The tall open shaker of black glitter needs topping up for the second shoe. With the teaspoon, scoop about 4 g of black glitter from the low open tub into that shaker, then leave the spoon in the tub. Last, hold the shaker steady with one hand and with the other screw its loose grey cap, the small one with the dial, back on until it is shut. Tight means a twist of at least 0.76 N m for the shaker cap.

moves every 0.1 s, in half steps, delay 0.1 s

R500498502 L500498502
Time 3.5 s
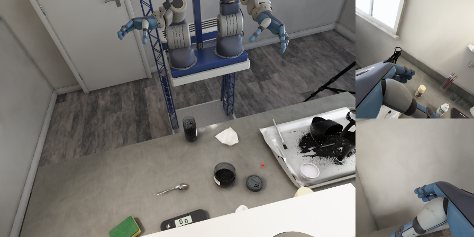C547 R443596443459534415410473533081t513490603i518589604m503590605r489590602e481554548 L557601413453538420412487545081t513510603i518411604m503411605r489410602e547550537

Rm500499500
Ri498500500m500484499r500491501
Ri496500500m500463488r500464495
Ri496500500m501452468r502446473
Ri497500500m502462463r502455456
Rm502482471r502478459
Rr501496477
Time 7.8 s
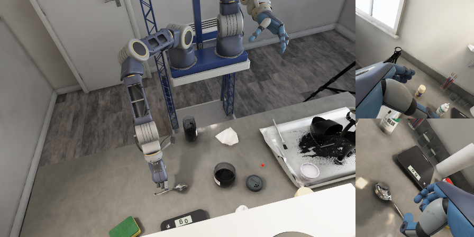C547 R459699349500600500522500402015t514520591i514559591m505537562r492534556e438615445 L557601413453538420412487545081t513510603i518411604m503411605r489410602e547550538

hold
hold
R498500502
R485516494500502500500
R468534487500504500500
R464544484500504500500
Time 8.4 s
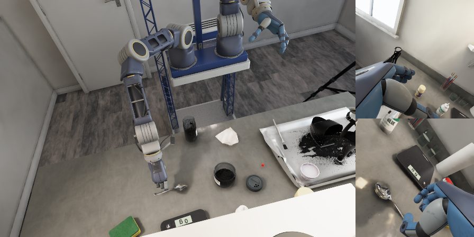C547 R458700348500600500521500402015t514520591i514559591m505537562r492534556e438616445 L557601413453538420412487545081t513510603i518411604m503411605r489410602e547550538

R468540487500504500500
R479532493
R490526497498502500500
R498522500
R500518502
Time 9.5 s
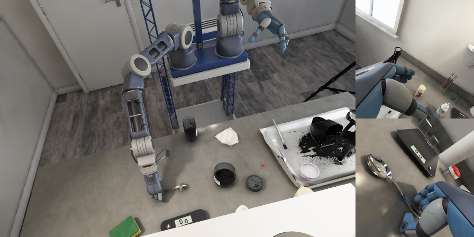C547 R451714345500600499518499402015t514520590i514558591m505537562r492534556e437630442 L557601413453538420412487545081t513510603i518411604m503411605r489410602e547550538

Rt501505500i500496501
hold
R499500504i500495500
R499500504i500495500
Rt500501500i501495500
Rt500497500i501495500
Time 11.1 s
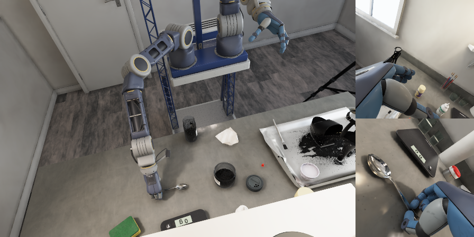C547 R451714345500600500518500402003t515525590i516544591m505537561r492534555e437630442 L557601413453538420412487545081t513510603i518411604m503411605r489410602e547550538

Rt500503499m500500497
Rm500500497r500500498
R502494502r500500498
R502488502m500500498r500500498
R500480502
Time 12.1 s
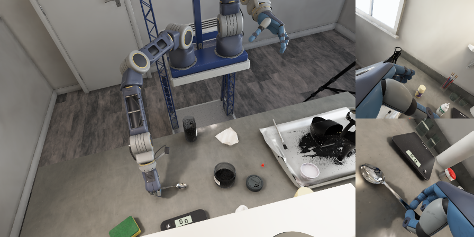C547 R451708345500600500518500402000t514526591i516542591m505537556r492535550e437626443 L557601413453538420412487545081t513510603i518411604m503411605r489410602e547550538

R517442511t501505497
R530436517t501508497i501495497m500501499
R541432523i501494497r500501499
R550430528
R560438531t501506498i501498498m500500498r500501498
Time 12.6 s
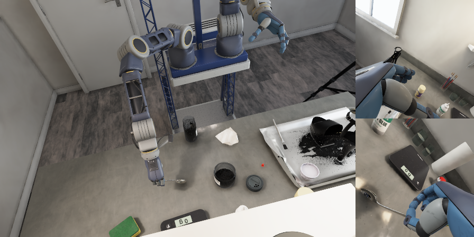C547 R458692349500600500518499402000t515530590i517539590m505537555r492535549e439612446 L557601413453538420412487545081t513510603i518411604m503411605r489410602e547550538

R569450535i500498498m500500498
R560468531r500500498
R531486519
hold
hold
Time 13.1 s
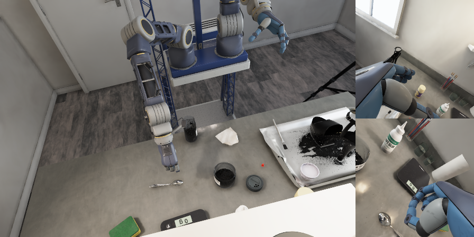C547 R470683355500600500518499402000t514532590i518540590m505537553r492536547e448596450 L557601413453538420412487545081t513510603i518411604m503411605r489410602e547550538

Rt501502499i499499499m500501499r500501499
Rt501501501i499501502m500501500
Rt501493508i498511511m499497512r500500501
Rt498477515i498530517m499509538r500498503
Rt497466513i501542512m499533550r500497505
Rt499466507i502534504m500554540r500497506
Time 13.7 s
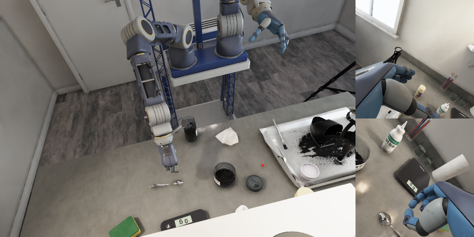C547 R470683355500600500518500402005t515525597i515551602m505534566r492536547e448596449 L557601413453538420412487545081t513510603i518411604m503411605r489410602e547550538

Rt500479500i503518498m501546518r500498506
Rt500489498i504510497r500500505
Rt499494499m501509499
Ri502504499
Rt500502501i500498501m500498500
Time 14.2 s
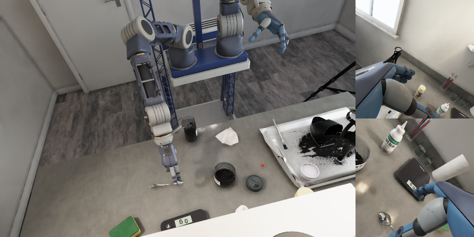C547 R470683355500600500518500402081t513490603i520589604m505588605r492534555e448596449 L557601413453538420412487545081t513510603i518411604m503411605r489410602e547550538

R495500503496500499500t500512501i500484501m500488500
R487504504490502498500t500513501i500485501
R475510506482502497500t500512500i500488500m500488500
R469516507474502496500t500510500i500490500m500488500
R464518509472502496500t500512500i500488500m500488500
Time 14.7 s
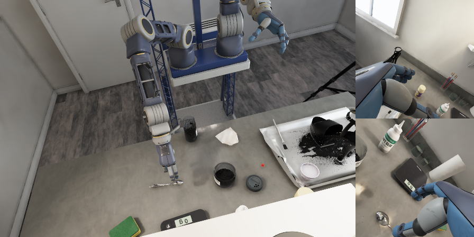C547 R468685355501600493517493402061t513502605i520574605m505577605r492534556e448595450 L557601413453538420412487545081t513510603i518411604m503411605r489410602e547550538

R464518509472502496500t500514500i500489500m500488500
R460518508472502496500t500512500i500488500m500488500
R462518508472502496500t500510500i500494500m500492500
R462520508472502496500t500503500i500494500m500495500
R463524506472502498500t500504500m500496500
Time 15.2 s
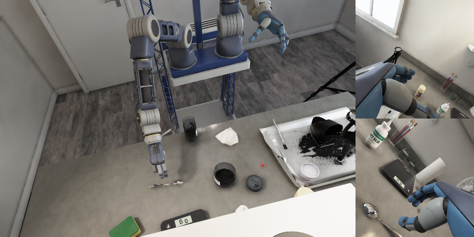C547 R458690356505595468515467407028t513519605i520558606m505559606r492534556e455593449 L557601413453538420412487545081t513510603i518411604m503411605r489410602e547550538

R465528507474504498500t500504499i500496499m500497499
R467528507474502496500t500501500i500499500m500498500
R469530507474502496500t500501500
R467532507476502496500
R473526506480502497500t500501500
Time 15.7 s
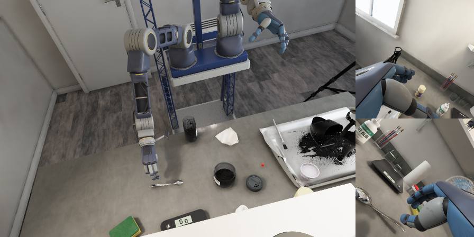C547 R448697357507584446511445417021t513522604i520555605m505556605r492534556e449604445 L557601413453538420412487545081t513510603i518411604m503411605r489410602e547550538

R479518505484502498500
R490510502490500498500
R497504504496500499500
R500498502
hold
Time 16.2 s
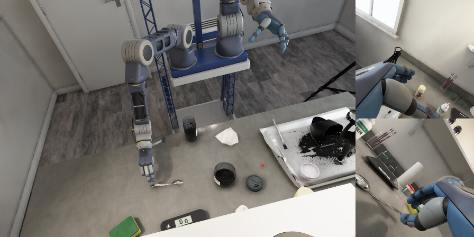C547 R444702357508577436509436424020t513523605i520555606m505556605r492534556e444612444 L557601413453538420412487545081t513510603i518411604m503411605r489410602e547550538

hold
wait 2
R501504496
R501510492
R504514488
R502512488
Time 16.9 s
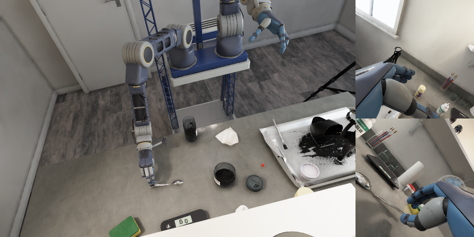C547 R444704355508577436509436424020t513523605i520555606m505556605r492534556e444614443 L557601413453538420412487545081t513510603i518411604m503411605r489410602e547550538

R502512490
R502512490
R501510492
R501506494
hold
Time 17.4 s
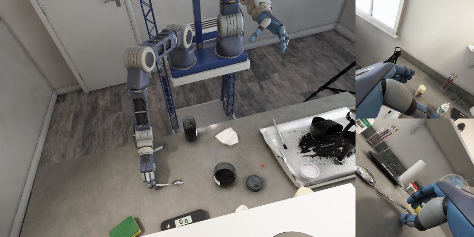C547 R444708352508577436509436424020t513523604i520555606m505556605r492534556e445618441 L557601413453538420412487545081t513510603i518411604m503411605r489410602e547550538

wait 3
Rt500499500
hold
hold
Rt500504500i500494500m500495500
hold
Rt500504500i500494500m500494500
R500498502t500504500i500494500m500494500
Rt500504500i500494500m500494500
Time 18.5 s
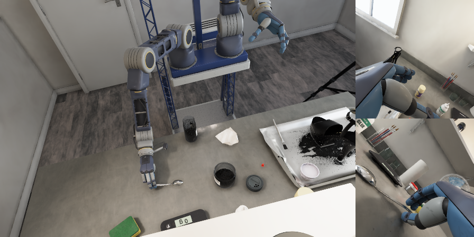C547 R444708352508577436509436424011t513527604i520550606m505551606r492534556e445619441 L557601413453538420412487545081t513510603i518411604m503411605r489410602e547550538

Rt500504500i500493499m500494499
Rt500504500m500494499
Rt500505500
Rt500505498i499498499m500499499
Rt501512495i498495498m499496497r500500498
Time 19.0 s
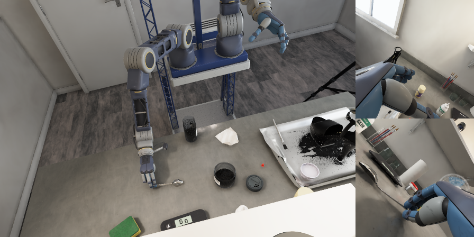C547 R444708352508577436509436424000t513530605i520543605m505543605r492534556e445619441 L557601413453538420412487545081t513510603i518411604m503411605r489410602e547550538

Rt502518491i497491496m499493495
Rt502518492m499492495r500500497
Ri498490496
Rt502515494r500500498
Rr500500498
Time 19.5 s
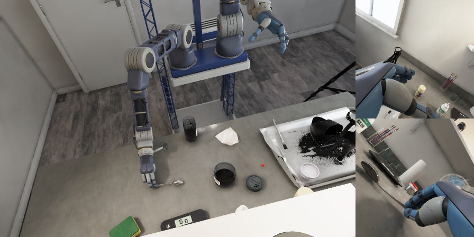C547 R444708352508577436509436424000t513534603i519543605m505543604r492534553e445619441 L557601413453538420412487545081t513510603i518411604m503411605r489410602e547550538

Rm500493497r500500498
hold
R500496502t501517493r500500498
R500492502
R500486502
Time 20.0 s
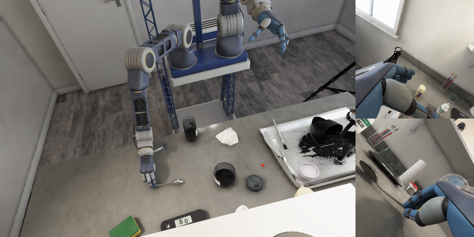C547 R444707352508577436509436424000t513533604i520542605m505542604r492534550e445619441 L557601413453538420412487545081t513510603i518411604m503411605r489410602e547550538

R500482502r500501498
R500480502
R500480502
R502478502
R502480502i497493497r500501499
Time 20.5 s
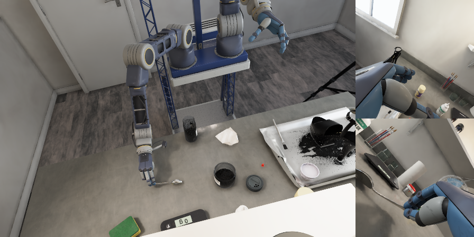C547 R444702352508577436509436424000t513538602i519539604m505541604r492535548e445614442 L557601413453538420412487545081t513510603i518411604m503411605r489410602e547550538

R500484502t502513494i498494497m499493496
R500490502r500501499
hold
hold
R495502503500504500500
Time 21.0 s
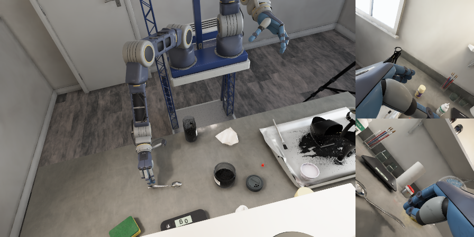C547 R444701352508577436509436424000t512539602i520539604m504541604r492536547e445613443 L557601413453538420412487545081t513510603i518411604m503411605r489410602e547550538

R491508505500508500500t502505497i499498499m500498498r500500502
R495510503t501493501i500509501m501508500r500499504
R500512502t500485502i500514501m501514501r500499506
R500512502500502500500t500485503i500513501m501513502
R500512502t500489502i500510501r500499505
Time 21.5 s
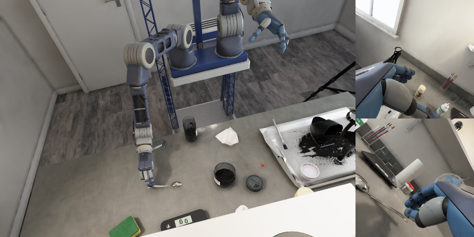C547 R443704352506577436506436424006t513531603i520548605m505550604r492535551e445614442 L557601413453538420412487545081t513510603i518411604m503411605r489410602e547550538

R500512502
R500512502m500501500
R500510498
R501506496
R501504494
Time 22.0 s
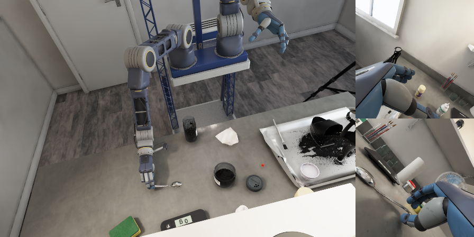C547 R443707352505577436506436423020t513523604i520555606m505556605r492534555e445618441 L557601413453538420412487545081t513510603i518411604m503411605r489410602e547550538

R501500494
hold
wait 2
Rt500505500i500494500m500495500
hold
Ri499494500m500495500
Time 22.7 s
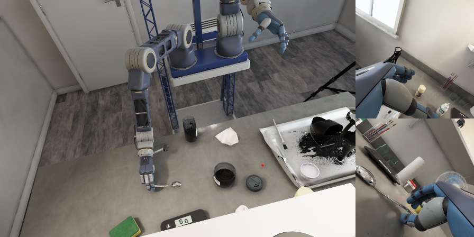C547 R443708351505577436506436423019t513524604i520554606m505555605r492534555e445619441 L557601413453538420412487545081t513510603i518411604m503411605r489410602e547550538

Rt500504500i499493500m500495500
Rt500504500i500494500m500495500
Rt500504500i500493499m500495500
Rt500504500m500494500
Rt500504500m500495500
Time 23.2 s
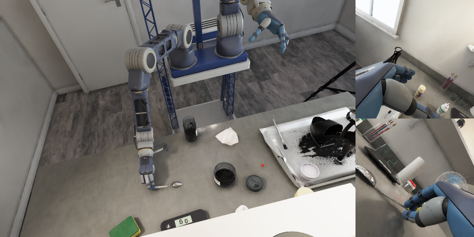C547 R443708351505577436506436423001t513531604i520543606m505546606r492534555e445619441 L557601413453538420412487545081t513510603i518411604m503411605r489410602e547550538

Rt500504500
Rm500499499
Rt500505498i499497499m499497498
Rt501511496i498494498m499494497r500500498
Rt501514494i498493497m499492496
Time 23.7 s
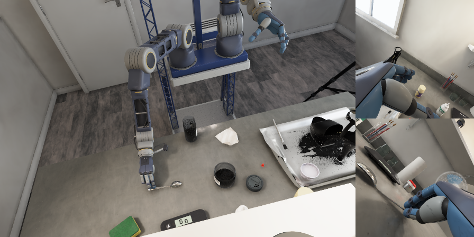C547 R443708351505577436506436423000t513534605i520542605m505542605r492534555e445619441 L557601413453538420412487545081t513510603i518411604m503411605r489410602e547550538

Rr500500498
Rr500500498
R500494502t501510496i498495498m500496498
R499490506t501502499i500502500m500503500r500500501
R499488508t500492500i501509501m500510501r500500503
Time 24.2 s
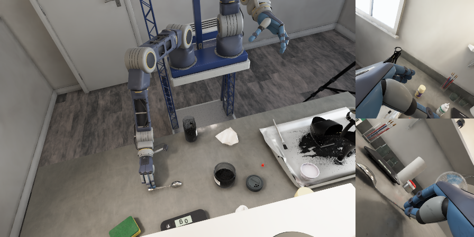C547 R443707351505577436506436423000t513537604i520541605m505540604r492534552e445619441 L557601413453538420412487545081t513510603i518411604m503411605r489410602e547550538

R499488508t500489501i501509500m500512501
R501492506t500490501i501510501
Ri499505500
hold
R500496502
hold
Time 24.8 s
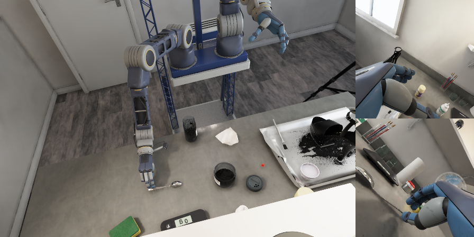C547 R443705352505577436506436423014t513526604i520552605m505553606r492534555e445616441 L557601413453538420412487545081t513510603i518411604m503411605r489410602e547550538

R500496502502498500500t500497500i500504500m500503500
R500496500508498501500
R498492498516496502500
R501488496524494502500
R499488494528494502500t500499500
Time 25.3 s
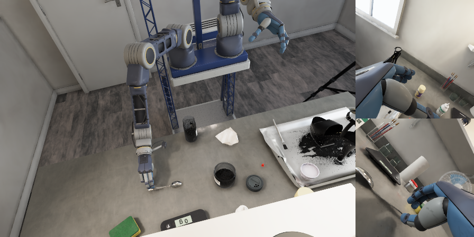C547 R443705352506582443509443418020t513523604i520556605m505556606r492534555e446614442 L557601413453538420412487545081t513510603i518411604m503411605r489410602e547550538

R501490492530496503500
R501496494530498503500
R501498494530498505500
R501502494528498504500
R503504494526500502500e483508505
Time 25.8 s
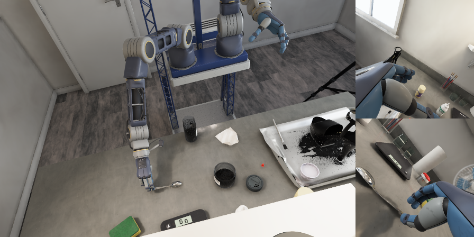C547 R443705350504595470513470406021t513523604i520556605m505556606r492534555e446610444 L557601413453538420412487545081t513510603i518411604m503411605r489410602e547550538

R501504496522500503500e481514503
R499504496518500503500e494512499
R498508498514500502500
R502512500508500501500
R502514502504500501500
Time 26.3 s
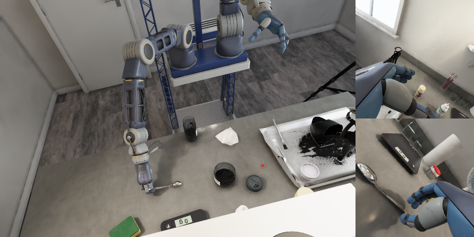C547 R443707349502599484513484402021t513523604i520556605m505556606r492534555e445612443 L557601413453538420412487545081t513510603i518411604m503411605r489410602e547550538

R500512502
R502508502502500500500
hold
hold
hold
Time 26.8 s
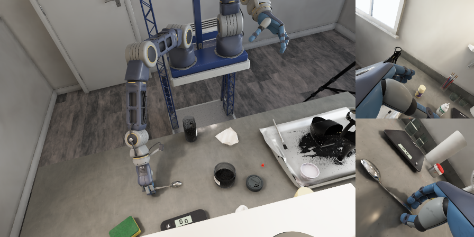C547 R443709349502599486513486402021t513523604i520556605m505556606r492534555e448614441 L557601413453538420412487545081t513510603i518411604m503411605r489410602e547550538

Rt500504500i500495500m500494499
hold
Ri500495500
Rt500504500i500495500m500495500
Rt500504500i500495500
Ri500495500m500496500
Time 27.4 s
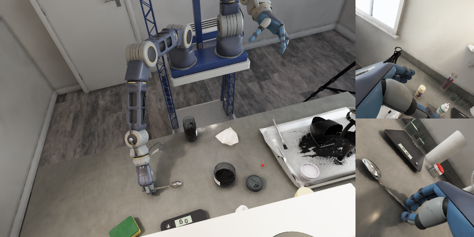C547 R443709349502599486513486402010t513527604i520550606m505549605r492534555e448614441 L557601413453538420412487545081t513510603i518411604m503411605r489410602e547550538

Rt500504500i500494500m500495500
Rt500504500i500494500
Rt500504500m500496500
Rt500501499i500498499m500499499
Rt500506498i499497498m500497498r500500499
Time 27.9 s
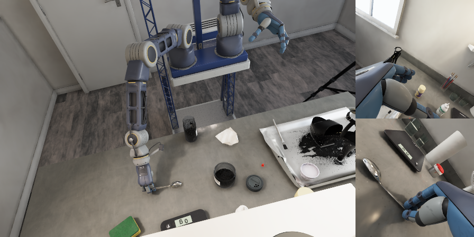C547 R443709349502599486513486402001t513530605i520543606m505544606r492534555e448614441 L557601413453538420412487545081t513510603i518411604m503411605r489410602e547550538

Rt501507497r500500497
Rt501509497i500498499m500496498
hold
Rr500500498
Ri500501500r500500498
